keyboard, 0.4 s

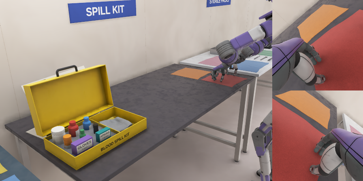R 752 626 2014, -1 100 1, -68 -1 73, 36, tips 15 21 124, 24 72 125, 6 72 125, -10 40 66. L 606 626 1878, -1 100 1, 68 2 -74, 36, tips 14 -21 124, 24 -72 125, 6 -72 125, -10 -40 66. Base. Camera 649, -1 35 94, 100 4 0

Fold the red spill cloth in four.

R> f3 x1 L> f2 w1 x1
